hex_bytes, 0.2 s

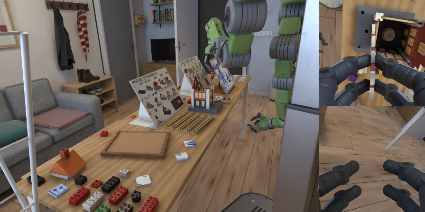R 587 642 1316, -36 42 83, 63 -55 55, 29, tips 18 -23 147, 18 22 147, -18 22 147, -18 -22 147. L 318 254 1339, 0 100 0, -92 0 39, 0, tips 18 7 145, 18 -7 146, -18 -7 146, -18 7 146. Base. Camera 1278, -2 34 94, 100 7 0

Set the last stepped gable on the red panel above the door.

800800800800800800C35800800800800800800800800800800800800800800800800800800FFF800800800800800800800800800800800800849A2A753
